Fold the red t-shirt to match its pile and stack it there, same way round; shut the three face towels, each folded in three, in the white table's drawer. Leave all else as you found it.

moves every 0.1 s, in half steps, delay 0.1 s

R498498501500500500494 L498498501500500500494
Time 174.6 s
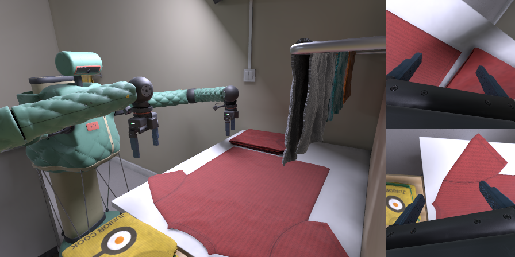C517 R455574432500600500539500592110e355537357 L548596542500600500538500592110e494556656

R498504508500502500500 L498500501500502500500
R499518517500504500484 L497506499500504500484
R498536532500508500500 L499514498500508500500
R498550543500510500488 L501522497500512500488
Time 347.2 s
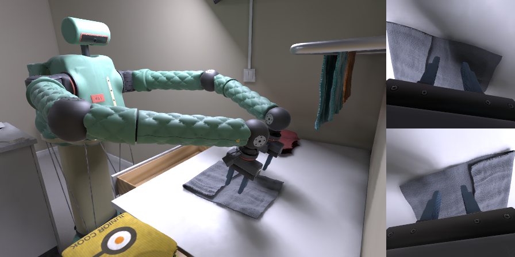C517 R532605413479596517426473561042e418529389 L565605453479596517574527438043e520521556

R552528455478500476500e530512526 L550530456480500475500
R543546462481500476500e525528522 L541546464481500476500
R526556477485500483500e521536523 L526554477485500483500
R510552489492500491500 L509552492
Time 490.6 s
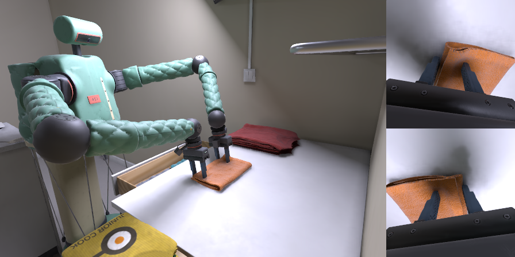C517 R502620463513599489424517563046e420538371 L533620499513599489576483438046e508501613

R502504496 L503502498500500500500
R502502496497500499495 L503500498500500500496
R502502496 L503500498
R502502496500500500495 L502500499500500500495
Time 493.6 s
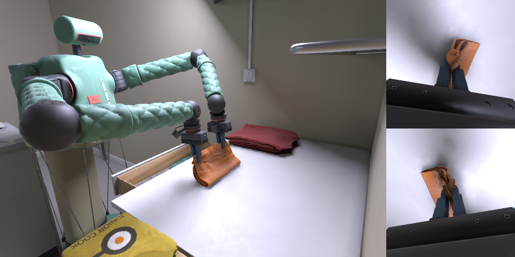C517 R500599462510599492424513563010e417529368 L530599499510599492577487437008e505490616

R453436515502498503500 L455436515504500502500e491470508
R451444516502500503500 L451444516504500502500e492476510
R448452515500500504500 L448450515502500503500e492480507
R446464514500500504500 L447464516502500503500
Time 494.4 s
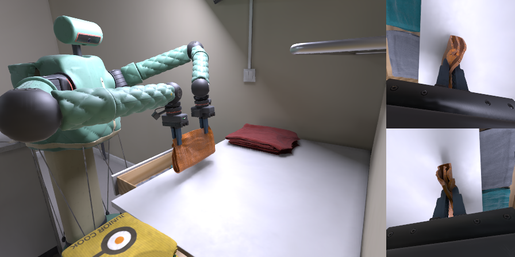C517 R477582467506600495423508564010e408520363 L507581504506600495577492437008e500477623

R427484514502500503500 L426486512e498490492
R428488513 L427488514504500502500e500494493
R430492512502500503500 L429494515e500496493
R431504514503500505500 L431506514502500503500e503502489
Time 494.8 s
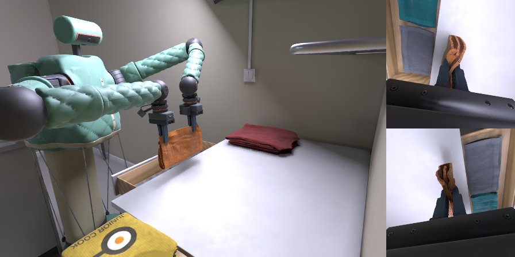C517 R464579469505600496423506564010e404519360 L494579506505600496577494437008e499474624

R432516515503500505500 L432518515503500505500e507510484
R437532515503500505500 L437532515506500506500e512518477
R446544514503500505500 L444546515505500504500e515526475
R458554511503500505500 L459556513505500504500e517536471
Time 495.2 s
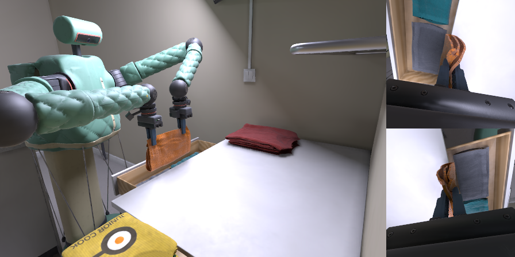C517 R451584472502600499423503564010e400521358 L481584508502600499577498437008e499473621

R476554510 L476556510e519538477
R488560507501500502500 L488560507e518540480
R494562506 L492564507e518544480
R495554503 L496554505e515542482
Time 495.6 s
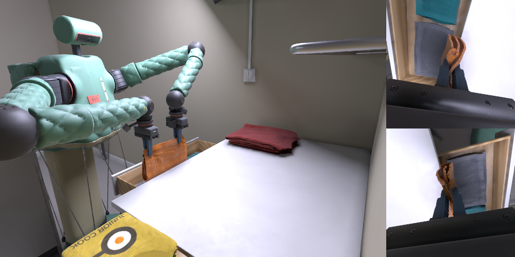C517 R446599473500600500423500564010e399531358 L476599509500600500577500437008e503482616

R497538502 L498540504e512532486
R498520504 L498520504e508520493
L498506504e504512495
L499498503e502508496
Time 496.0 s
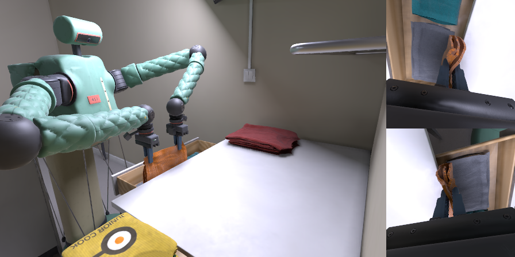C517 R446605473500600500423500564010e399534358 L476605510500600500577500437008e504485615

Le502506496
R498498501
hold
hold
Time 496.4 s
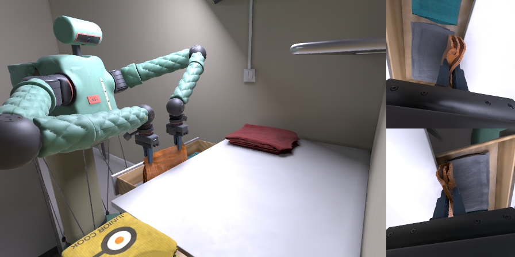C517 R446605473500600500423500564010e399534358 L476605510500600500577500437008e504485614

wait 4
R499508503 L499508503
R498520504 L499520505
R497534507 L499534505
R495540508 L497540507
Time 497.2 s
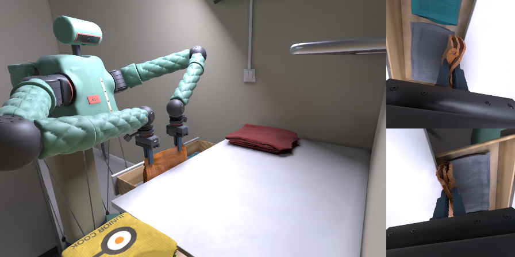C517 R446608473500600500423500564010e399536359 L476607510500600500577500437008e505488614

R492540510 L493544511e510532489
R488538512499500498500 L488540514499500498500e509528495
R481534519498500497500 L479534520498500497500
R474534523496500498500 L474532523496500498500e507550515
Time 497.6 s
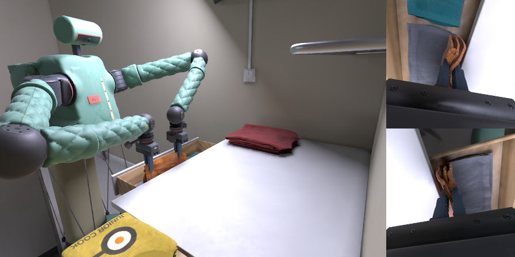C517 R445615475501600500423501564010e400541360 L475616511501600500577499437008e506492613

R471532525496500498500 L473532525496500498500e507572531
R473530525496500498500 L473532525498500497500e506564522
R472532524498500497500 L475534524498500497500
R475532520498500497500 L474532523498502497500
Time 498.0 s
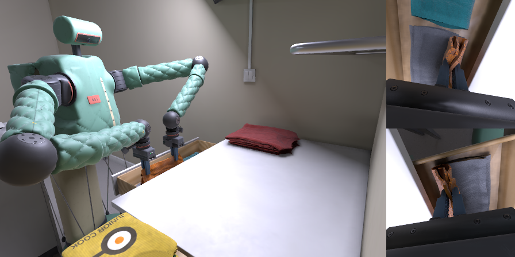C517 R439623479503600498423504564010e403547362 L470623516503600497577496437008e507503617

R475532520 L473532521
R474532523496500498500 L473530521498500497500e502550520
R474532523 L474534523e499574529
R476532522 L477534523e499566529
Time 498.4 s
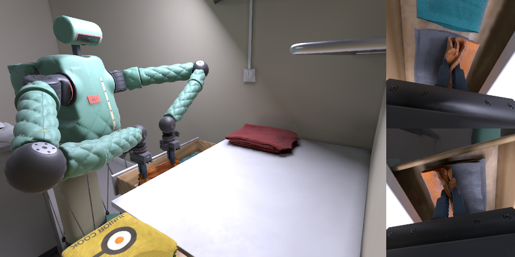C517 R433631484505600496423507564010e407555366 L464631520505600496577493437008e508515622

R476534522 L477534523e499544514
R475536520 L476534522
R475536520 L475538520
R476534519501500502500e507524512 L476536519501500502500e498550513
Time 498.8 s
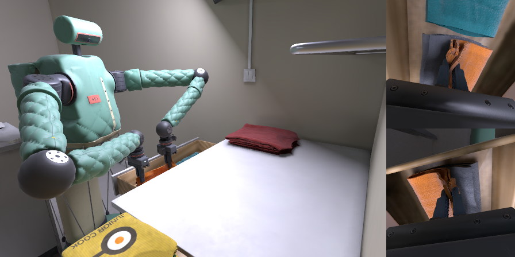C517 R429639488505600496423507564010e408562370 L459639525505600495577493437008e507523624

R482528516 L482528516e493554523
R486522511501500502500 L487520513501500502500e492548521
R490510506501500502500 L492510507e496526512
Le498508501
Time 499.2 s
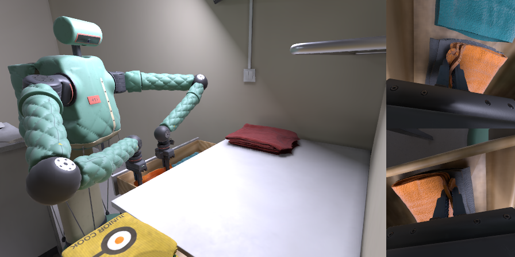C517 R425644491504600496423506564010e409566371 L456644527504600496577494437008e506531627

hold
hold
R500498500500500500507 L499498503502500499509
hold
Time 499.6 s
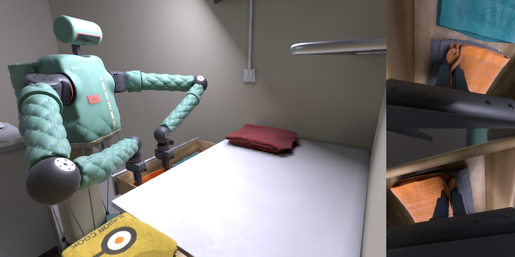C517 R425645491504600497423505564010e408565371 L455645527504600496577494437008e506532628

R498498501500500500510 L498498501500500500511
R497498502500500500509 L498496501
R497496502500500500511 L497496502500500500524
R495492503 L495492503501500502500
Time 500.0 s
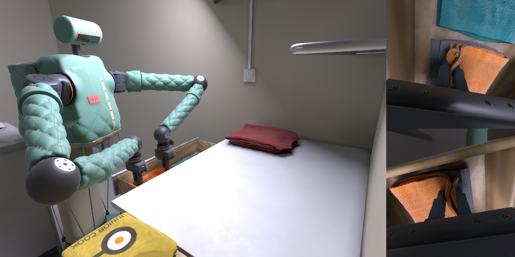C517 R425645491504600497423505564020e408565371 L456645528504600496577494437008e506532628

R493486504502500503514 L493486504502500503524
R496472505503500505500 L496470505505500504500
R498454504506500506505 L498454504506500506506
R501434502506500506500 L501434502506500506500
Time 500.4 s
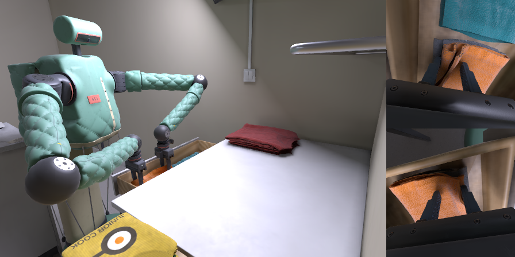C517 R424642492502600498423503564041e408564371 L455642528502600498577497437040e506530628

R504418500506500506500 L506418499506500506500
R512412497503500505500 L509414499503500505500
R516418492502500503500e506444487 L507426500497500507500
R523422488502500503500e501440483 L508436505492500507500e485460542
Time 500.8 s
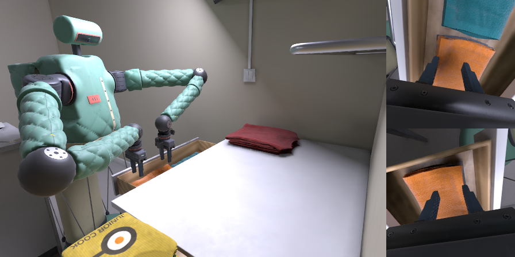C517 R426624491498600502423497564046e409553367 L456625528497600501577503437046e505517633

R529426482501500502504e495444484 L509442506491500505500
R535428477e490442480 L510446508490500503500
R541430471e485446479 L510452508490500503500
R542438472501500502500e484452482 L510462508492500502500
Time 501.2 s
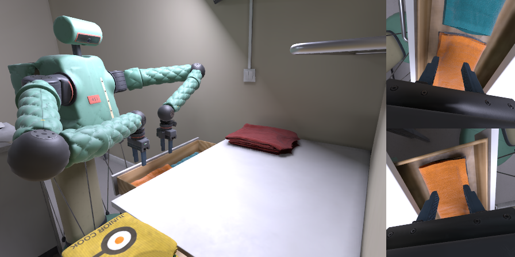C517 R432611488497600503423496564050e408544365 L458615529494600495577501436046e502511640

R533454478e486472488 L507474508495500503500
R521472485e490484492 L503484505497500502500
hold
hold
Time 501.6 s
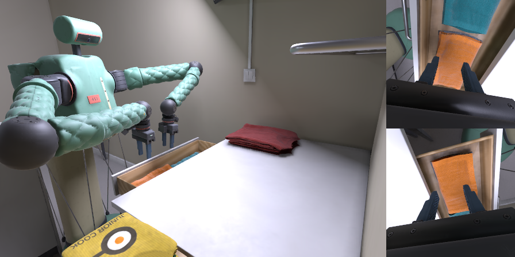C517 R439601483496600503423494564050e405536362 L460609531492599491577500437046e499509647

R498498501
L498498501500500500496
L495500508497500502500
L490500515491500505487
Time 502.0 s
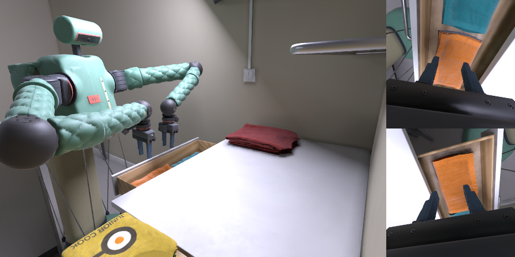C517 R440601483496600503423495564050e406536362 L460609531492599490577500436046e499509648

L484504528484498508500
L480508540477498512491
L477514547473498517500
L472516547471498518491
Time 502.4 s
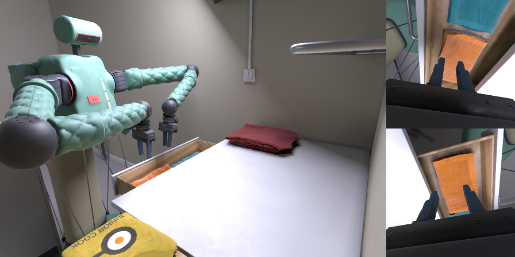C517 R440601483496600503423495564050e406536362 L457610537486596478578497437024e492513662

L473516544470498516500
L473518544472498515494
L470520546473496514500
L464522550477496512500
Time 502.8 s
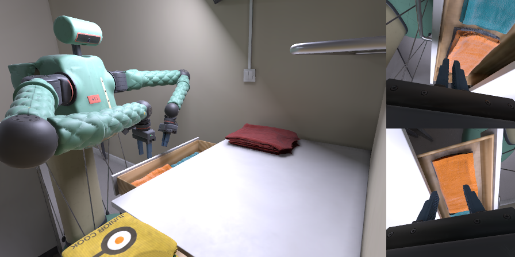C517 R440601483496600503423495564050e405536362 L451614547476587458579493440009e476522685

L464522550481496507500
L465526547481494507491
L473534537481494504500e431530551
L484540524487494501500
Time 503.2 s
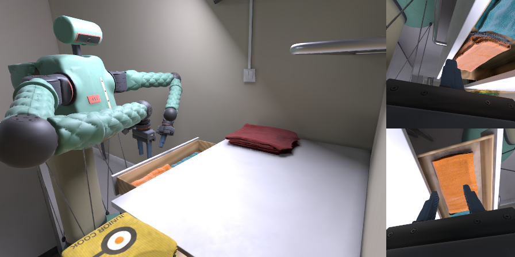C517 R439601483496600503423495564050e405536362 L444621558473577443582488445000e453530705

L491548512492494498500
L496556505496494493500
L497556502499494491500
L496548500500496493500
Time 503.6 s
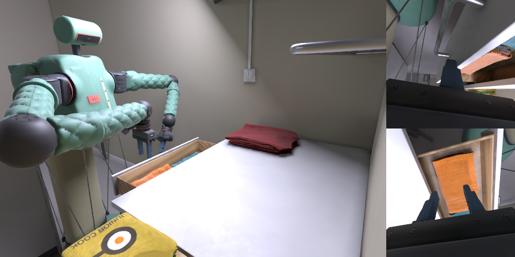C517 R440601483496600503423495564050e405536362 L443631560477575438584483448000e450533706

L497528499
hold
L497500499
hold
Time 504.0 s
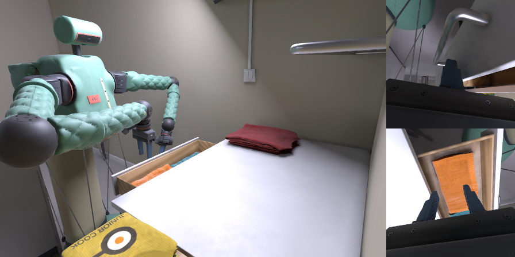C517 R440601483496600503423495564050e405536362 L443637560480576438584481449000e452536705

hold
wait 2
L498498497
hold
hold
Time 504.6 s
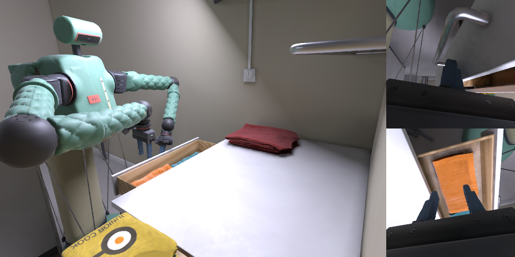C517 R440601483496600503423495564050e405536362 L443637559480576438584482449000e452536705

L499496498501498497500
L505496492
L512498486499496494500
L525498476498494492500
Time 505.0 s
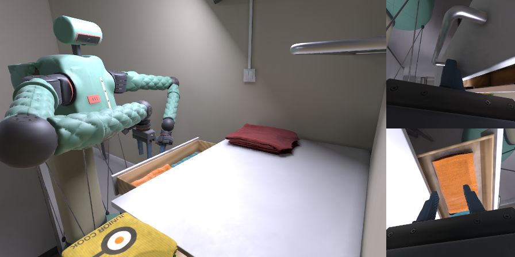C517 R440601483496600503423495564050e405536362 L444637559481576438585480450000e452537704

L532498469497492490500
L542498461496492486500
L542498461496492486500
L543498462496492486500e528518473
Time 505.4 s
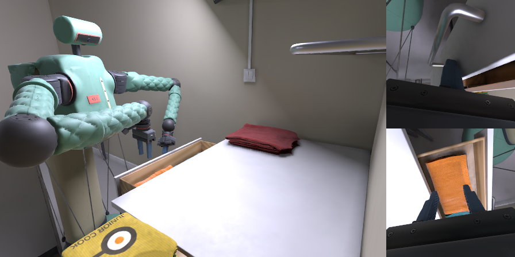C517 R440601483496600503423495564050e405536362 L451637552491576436585472456000e457541701

L543496462496492486500
L543496462496492486500
R497496499 L543496462496492486500
L543496462495492484500
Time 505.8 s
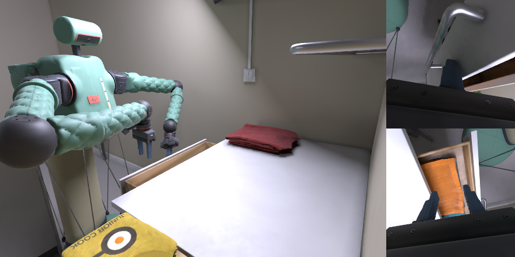C517 R440601483496600503423495564050e405536362 L458637546500576435585466460000e460544697

L541494464495492484500
L541494464496492486500
L541494464496492486500
L543494462496492486500
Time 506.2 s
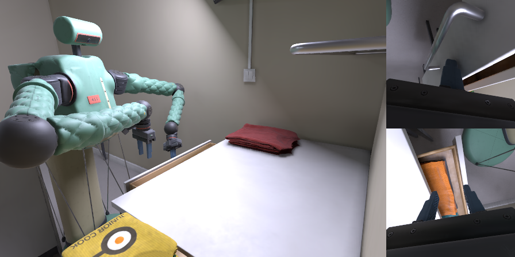C517 R440601483496600503423495564050e405536362 L466637540510574434584457465000e463549693

L543494462496494486500
L543494462496494486500
L541494464496494486500
L541494464498494485500e524520467
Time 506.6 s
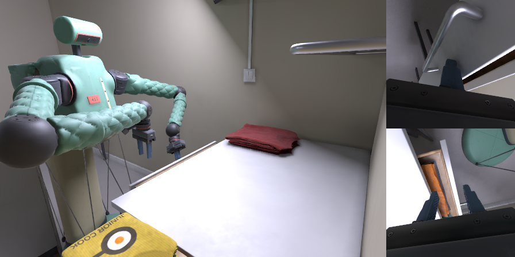C517 R440601483496600503423495564050e405536362 L475637533519572433581450469000e466555689

L541494464498494485500
L544494461498494485500
L541494464497494488500
L541496464496496489500
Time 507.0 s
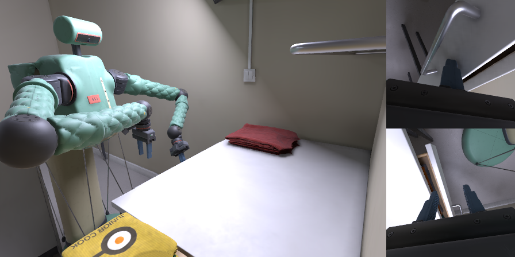C517 R440601483496600503423495564050e405536362 L483637526528569434577443473000e470559683

L539496465497496490500
L534496470498496492500
L526496477499498494500
L515496486
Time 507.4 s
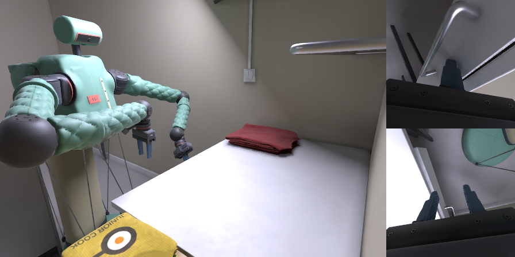C517 R440601483496600503423495564050e405536362 L490637521533567433575438475000e473563677

L509496492
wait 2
L509496492
L512496488
L515496486
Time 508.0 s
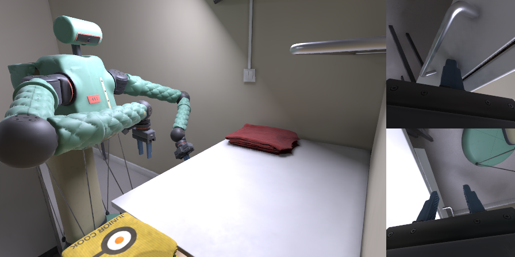C517 R439601483496600503423495564050e405536362 L491637520533567433575438475000e474564677

L513496487
L513496487
L512496488
L512496488
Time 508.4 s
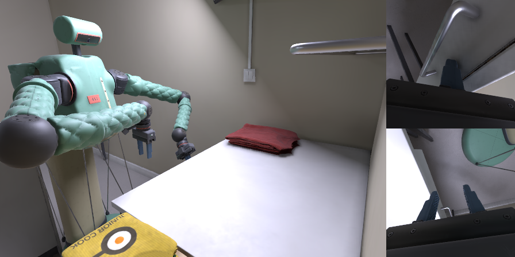C517 R440601483496600503423495564050e405536362 L493637518533567433575438475000e475564675

hold
hold
R499498498500500500503 L500494500
R499496498500500500508 L487488510498498497510
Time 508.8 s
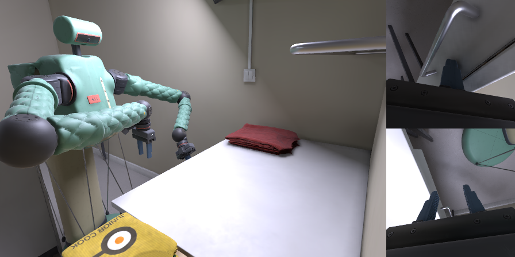C517 R439601483496600503423495564050e405536362 L493637518533567434575439475000e475563675

R497492499 L472480527502500499506
R496490500502500499507 L458472539507502503513e493464527
R496490500 L458456539514506508500
R497490499500500500508 L465446535522510513521
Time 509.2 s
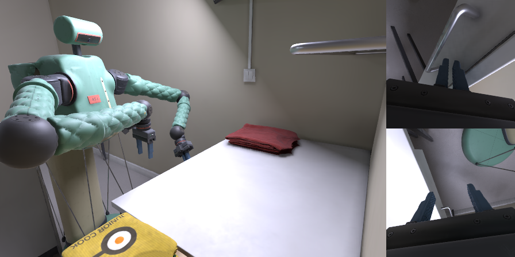C517 R440600483496600504423494564065e405535361 L488634523532568435575439474002e473560679

R497490499 L474436530526512517500
R500490500500500500510 L480434529526512517521
R499490498 L482432525526512517500
R497488499500500500511 L484430524528510516527
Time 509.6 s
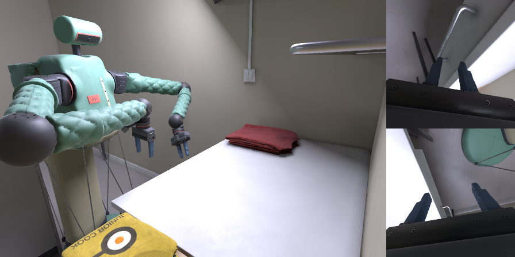C517 R440599483496600504423494564083e405535361 L482623530521581444578452460043e476544681

R496488500 L488430523528510516500
R497488499500500500511 L492430521527508514532e525434476
R497490499 L495430519526508512500
R497490499499500498505 L499430517528508511520
